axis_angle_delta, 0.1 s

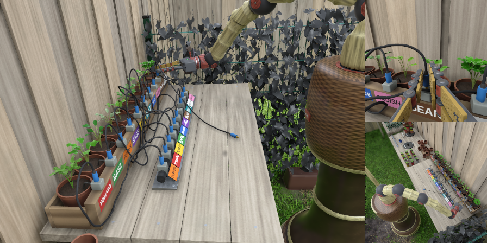R 830 -388 150, 94 33 -5, 33 -94 1, 12. Base. Camera 524 1026 579, 13 -88 -45, -99 -11 -7

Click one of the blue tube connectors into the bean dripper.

position: -0.1 0.1 -0.9; rotation: -0.07 0.77 -0.63 0.8; gripper: 0.0
base: 0.0 0.0 0.0
